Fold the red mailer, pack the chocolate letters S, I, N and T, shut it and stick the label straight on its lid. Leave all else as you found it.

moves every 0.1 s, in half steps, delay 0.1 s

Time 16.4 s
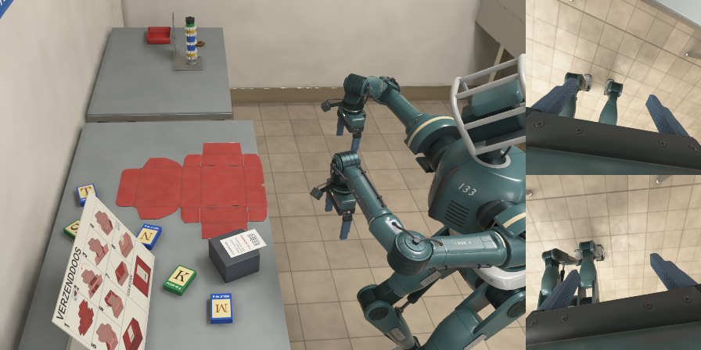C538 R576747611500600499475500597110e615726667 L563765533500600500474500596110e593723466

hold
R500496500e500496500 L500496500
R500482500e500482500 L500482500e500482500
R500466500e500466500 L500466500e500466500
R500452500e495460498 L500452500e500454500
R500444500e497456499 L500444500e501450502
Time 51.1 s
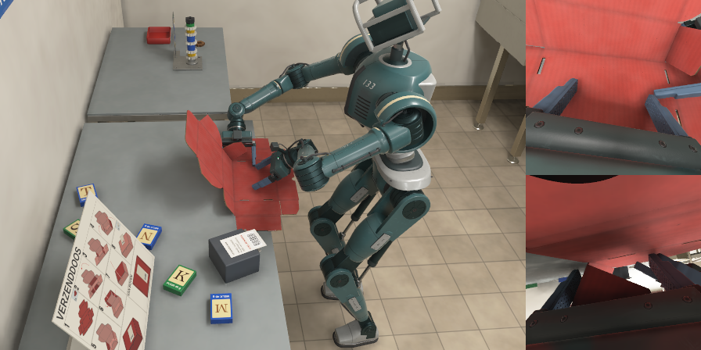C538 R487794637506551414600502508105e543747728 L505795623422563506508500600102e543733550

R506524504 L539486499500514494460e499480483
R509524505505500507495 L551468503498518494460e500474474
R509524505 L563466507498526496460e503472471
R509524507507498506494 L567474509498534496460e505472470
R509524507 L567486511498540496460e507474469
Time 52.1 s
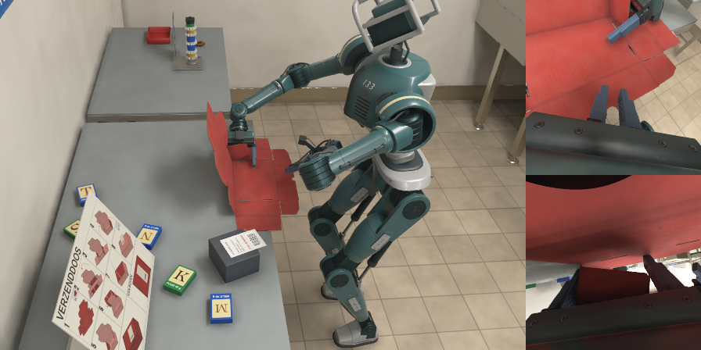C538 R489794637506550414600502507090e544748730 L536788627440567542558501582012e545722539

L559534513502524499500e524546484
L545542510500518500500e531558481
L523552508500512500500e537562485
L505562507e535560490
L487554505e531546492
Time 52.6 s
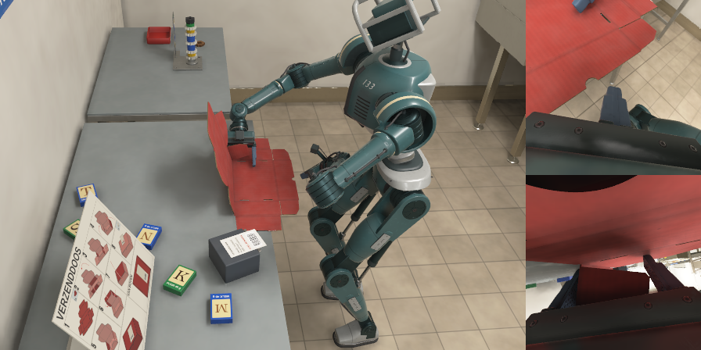C538 R489794637505550414600502507090e545748730 L547798630448567553571500570000e551734535

L475538502e519526494
L459518500e501498497
L447504498e488480498
L454486497e486470497
L472476494500500500500e490470491
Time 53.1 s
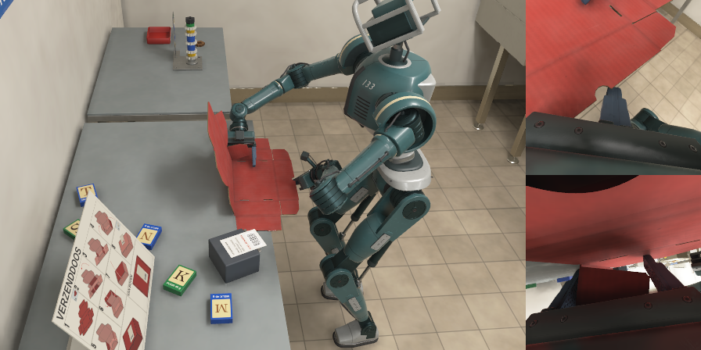C538 R489794637506550414600502507090e545748730 L538805630448567553571500570000e554738534

L490458497e491468493
L494440502e485462495
L487432505e481452497
L472434505
L451444501
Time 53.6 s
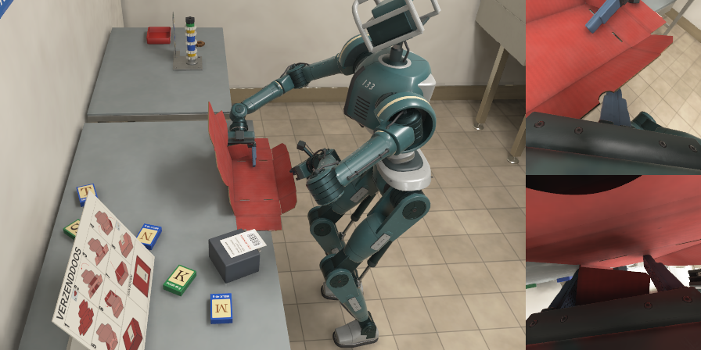C538 R489794637506550414600501507090e545748730 L535792630448567553571500570000e551729533

L430458498
L416472500e484446504
L408484503
L418496506
L438504506
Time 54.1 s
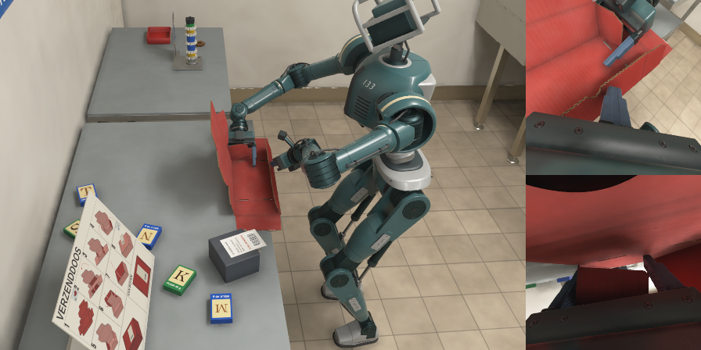C538 R489794637506550414600501507090e545748730 L517784630449567553571499570000e547716533

L472504501
L507500491
L547498472500496496500
L577498451503492486500e538500450
L589498438506484472500e548488437
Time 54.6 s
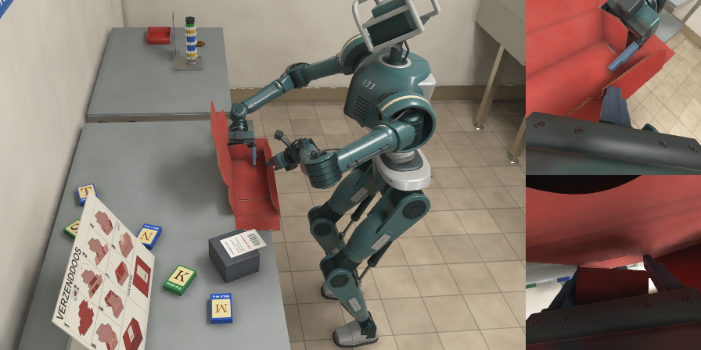C538 R489794637506550414600501507090e545748730 L519783628449568553571498571000e548715532

L585498428509476458500e556476436
L571504419510470446500e565464432
L549508413513468443500
L533510411513466443500e579464440
Re503500501 L523510413514468445500e586478445
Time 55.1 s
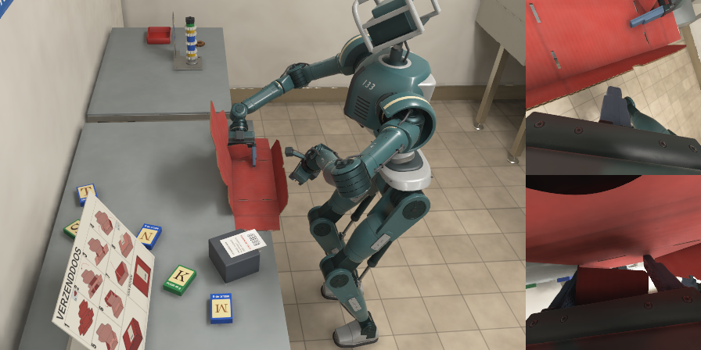C538 R489794637506550414600501507090e545748730 L537783608467580550545466583000e563708515

L518508432512474454500e571496458
L510506455509482468500e550508473
L505504476504492483500e527506487
L503504490501498493500
hold
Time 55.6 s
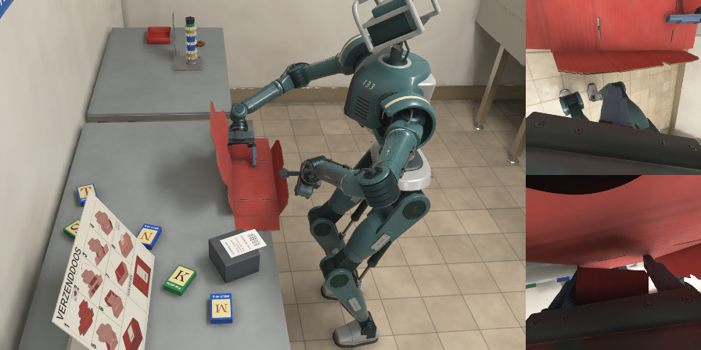C538 R489794637506550414600501507090e544748730 L540784595482583553518450585000e579706506

hold
L496506484501494491500e511506495
L491512467503490481500e522512491
L485522448506486472500
L479526437508482467500
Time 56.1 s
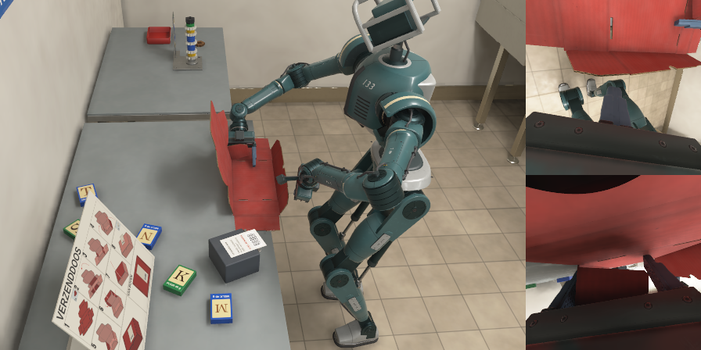C538 R489794637506550414600501507090e544748730 L539786591487584553510448585000e582707505

L465524445506486474500
L448518463503492486500
L433510484493496494500
L425498502484498498500
L426488524475500497500e412474545
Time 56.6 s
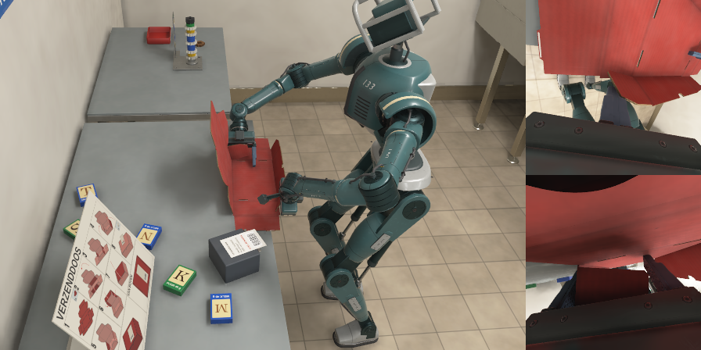C538 R489794637506550414600501507090e544748730 L527790580496585553494447585000e580709505

L431484543471500497500e400460562
L444486560470500500500e402460572
L458490567471500499500
L479494571476500499500
L502502568480500499500
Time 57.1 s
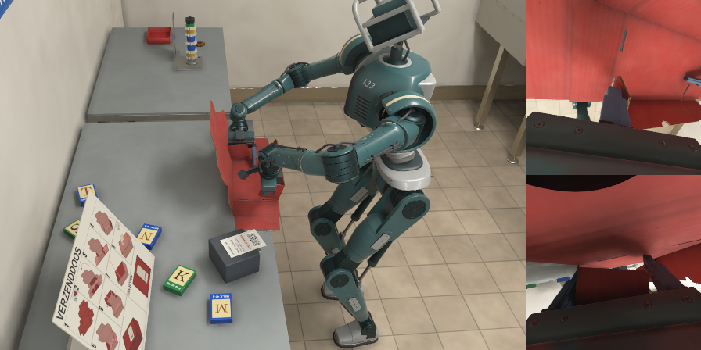C538 R489794637506550414600502507090e544747730 L513787594498595530493470595000e556702522

L527508565485500500500
L541514557491498499500
L542516545e479492534
L533512532e486496525
L504496509
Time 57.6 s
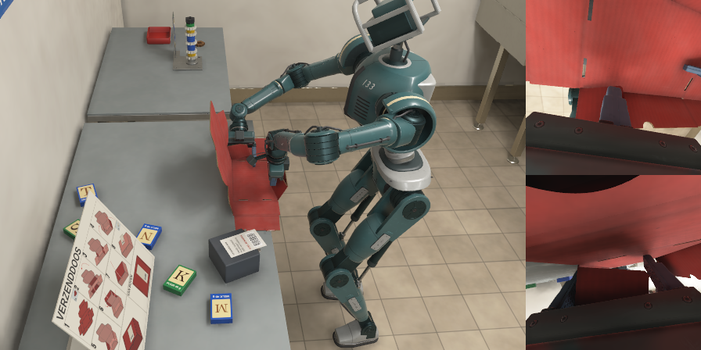C538 R489794637506550414600501507090e544748730 L521789608498598521492479598000e545698536

L475476486
L453454463504500500500
L443436450511502500500
L443434445517502499500
L449446445522500500500
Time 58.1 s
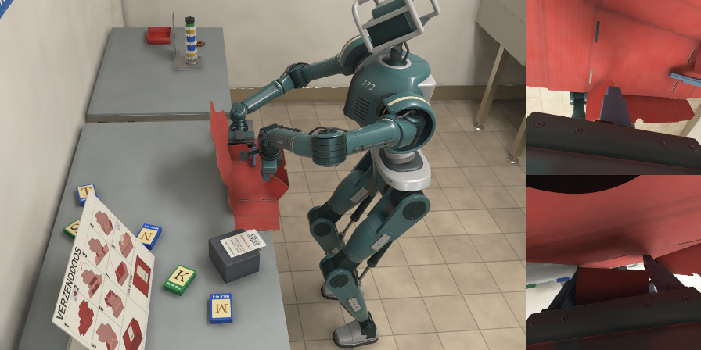C538 R489794637506550414600501507090e544748730 L512779601498597526493474596000e549696531

L440470438527500502500
L425492427531500502500e532544461
L411504415536500503500e522552474
L404508414536500503500e504560494
L407514430529500503500e483556518
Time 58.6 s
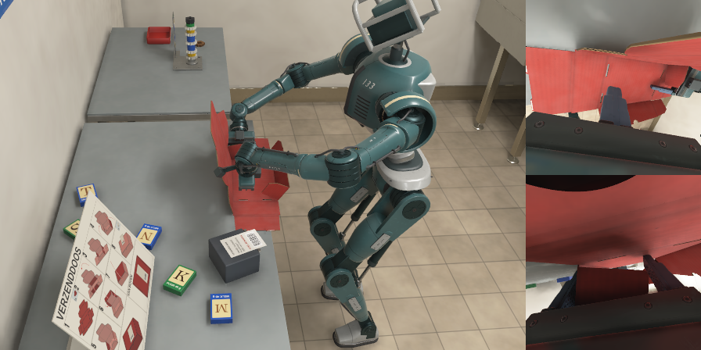C538 R489794637506550414600502507090e544747730 L494773583496586551493449586000e558704520

L412518454520500502500e463544541
L426524478510500503500
L445538499
L472558511
L498566516
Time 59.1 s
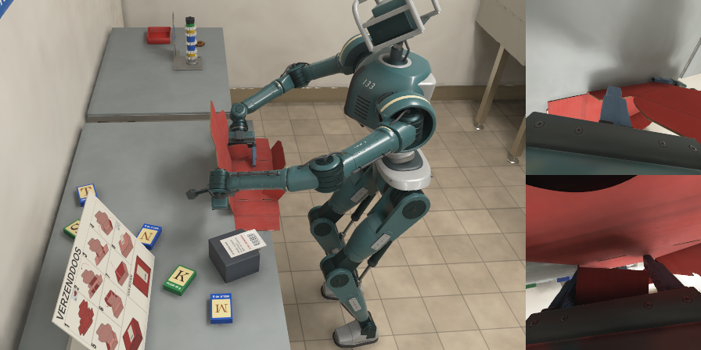C538 R489794637506550414600502507090e544747730 L476780575495578562494438578000e550716529

L525556514
L542536513
L561520512496500502500e540488449
L573512515493498503500e543474446
L569504530479494511500
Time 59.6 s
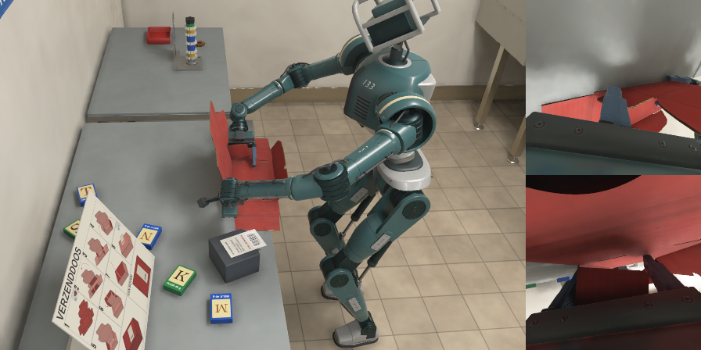C538 R489794637506550414600501507090e544748730 L486790578494580560494440580000e554720526

L558502547464490519500
L539498559459490521500
L527494560461490520500
L514496561464490519500e454452551
L500498563466490518500e449480564
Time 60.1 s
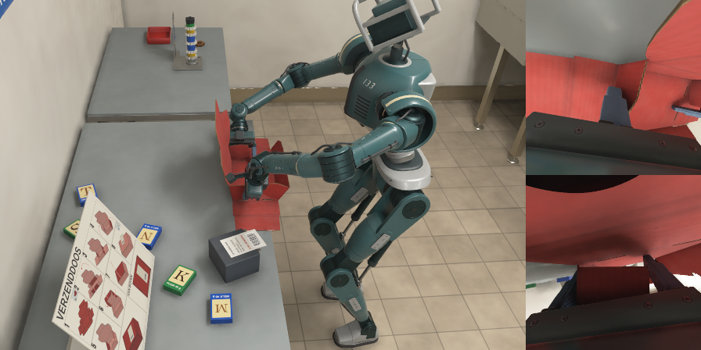C538 R489794637506550414600502507090e545747730 L497790591476592532495466594000e554703523

L476502562474492515500e447496571
L453500558483494511500e450500574
L443504545490496506500e460508566
L447506535e474512547
L474500515e490504519
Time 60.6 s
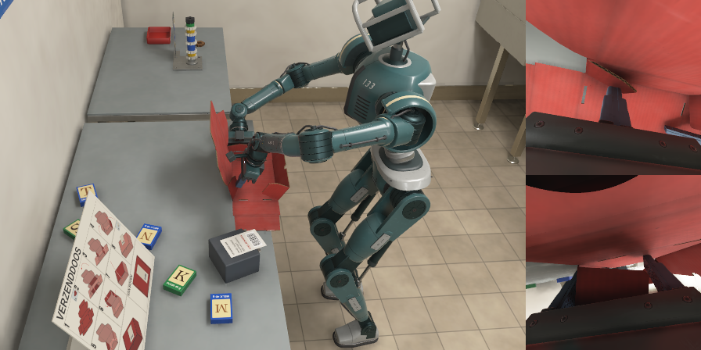C538 R489794637506550414600501507090e544747730 L489790605465593513493483598000e542701541

L509488496e505490491
L540464477e522468463
L570444465e540456438
L571434462e546454438
L554444469e540464451
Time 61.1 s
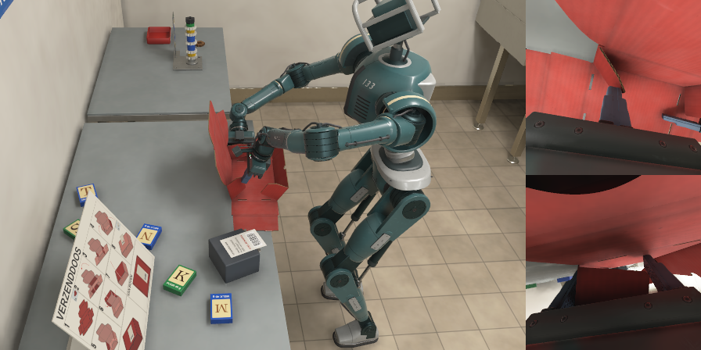C538 R489794637506550414600501507090e544747730 L497781601465592514493483598000e545696537

L529466482e525476472
L512486493e511490489
Le502498499
hold
hold
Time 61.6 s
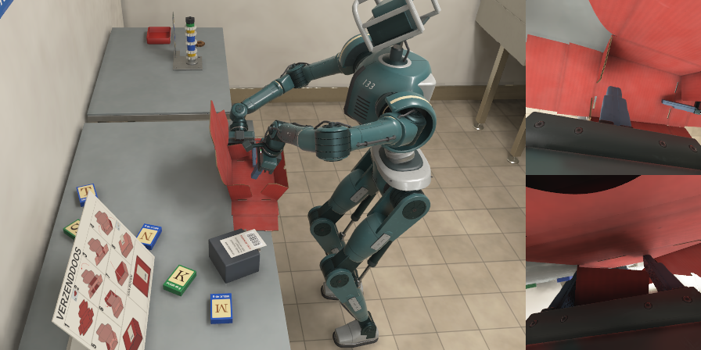C538 R489794637506550414600501507090e544747730 L503775598465593514493483598000e551691530

L506506489502500504500
R505524507507498506496 L519510473502498510500
L541520447503496518500
R507524506507500508496 L557528427504496524500
L568534418505496528500e608576404
